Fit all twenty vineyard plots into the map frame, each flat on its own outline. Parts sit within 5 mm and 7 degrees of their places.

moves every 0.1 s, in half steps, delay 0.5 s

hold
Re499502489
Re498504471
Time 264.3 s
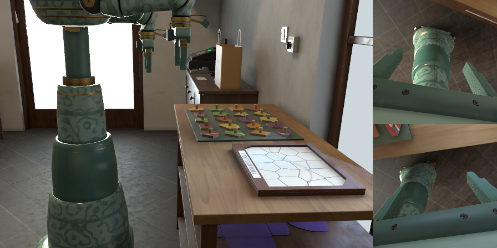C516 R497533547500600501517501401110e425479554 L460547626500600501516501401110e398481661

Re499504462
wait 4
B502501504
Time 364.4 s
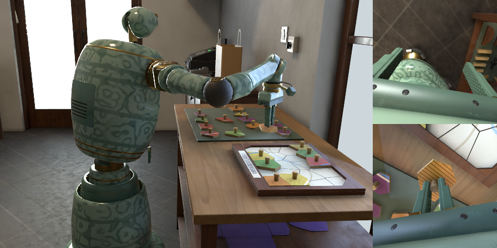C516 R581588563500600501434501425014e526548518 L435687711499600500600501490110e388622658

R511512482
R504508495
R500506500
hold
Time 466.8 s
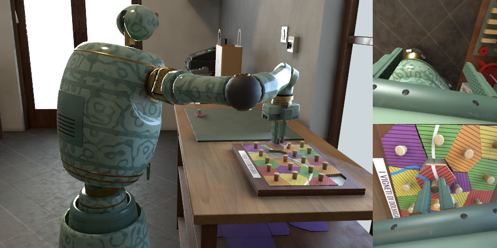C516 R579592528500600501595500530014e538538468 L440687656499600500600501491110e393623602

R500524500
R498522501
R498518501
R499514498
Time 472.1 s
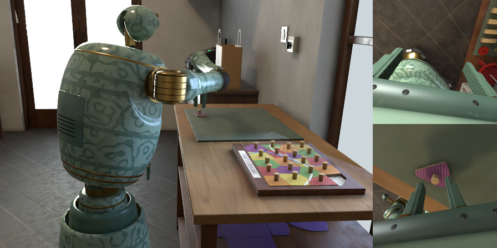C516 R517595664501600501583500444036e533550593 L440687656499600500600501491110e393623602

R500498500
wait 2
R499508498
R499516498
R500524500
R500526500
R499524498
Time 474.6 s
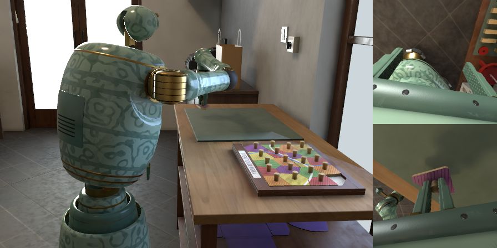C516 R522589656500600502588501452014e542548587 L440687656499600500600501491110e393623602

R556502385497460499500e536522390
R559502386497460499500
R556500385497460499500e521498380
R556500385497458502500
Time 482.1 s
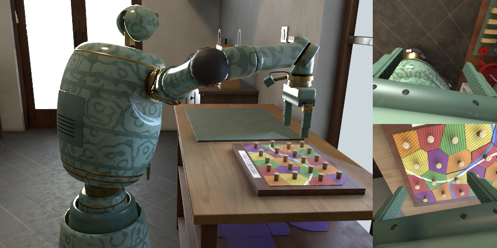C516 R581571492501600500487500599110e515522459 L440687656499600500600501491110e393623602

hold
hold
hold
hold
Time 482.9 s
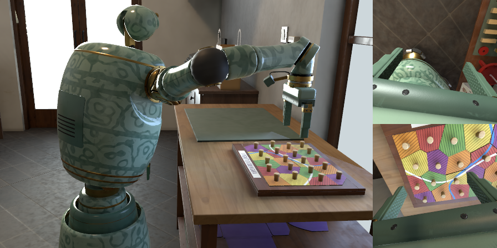C516 R581571492501600501487499599110e516521459 L440687656499600500600501491110e393623602

done
